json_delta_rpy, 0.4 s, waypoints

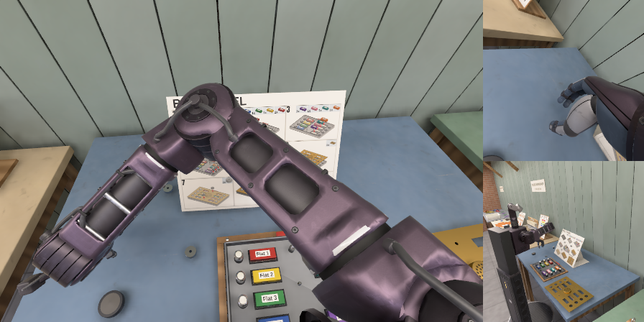R 403 170 69, 0 0 -100, 100 9 0, 33, tips 13 16 105, 20 62 105, 5 62 105, -9 34 55, -18 33 50. Base. Camera 125 -26 563, 61 -24 -76, -36 -93 0

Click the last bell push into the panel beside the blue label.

{"arm": {"position": {"x": -0.3, "y": -1.0, "z": 0.3}, "rotation": {"roll": 0.0, "pitch": -0.2, "yaw": 0.0}, "grip": 0.40, "thumb": {"thumb_x": 0.0, "thumb_y": 0.5, "thumb_z": -0.7}, "index": {"index_x": -0.6, "index_y": -0.6, "index_z": 0.6}, "middle": {"middle_x": -0.2, "middle_y": -0.4, "middle_z": 0.0}, "ring": {"ring_x": -0.1, "ring_y": 0.0, "ring_z": 0.0}, "little": {"little_x": 0.2, "little_y": 0.0, "little_z": 0.1}}, "base": {"forward": 10.6, "left": 15.7, "turn_left": 0.0}}
